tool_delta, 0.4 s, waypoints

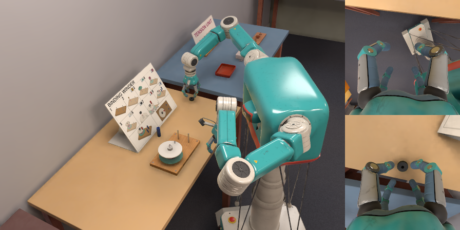R 23 1167 1643, 0 100 0, -52 0 85, 49, tips 0 -31 123, 31 0 123, 0 31 123, -31 0 123. L 121 1007 1029, -8 100 3, -36 -5 93, 69, tips 0 41 123, 41 0 123, 0 -41 123, -41 0 123. Base. Camera 1216, -4 62 78, 100 7 0

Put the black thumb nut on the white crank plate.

R500500519500500502491t500504500i496500500m500495500r505500500 L500500500500500500501t500500500m500500500r500500500 B500500499
